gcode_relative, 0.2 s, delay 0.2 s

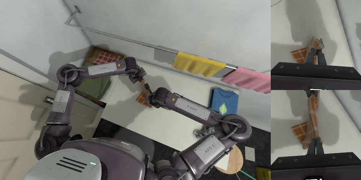R 459 -119 164, 40 13 -91, 72 -66 22, 3. L 563 -9 167, 22 -9 -97, 72 -66 22, 10. Base. Camera 215 -129 988, 29 16 -94, 23 -97 -9

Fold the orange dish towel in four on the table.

T1 G91 G1 X10.8 Y-6.8 Z-0.1 A-1.5 B-1.0 C4.5 S6.0
T2 G91 G1 X1.4 Y1.4 Z-0.3 A-1.4 B-0.9 C4.4 S5.5
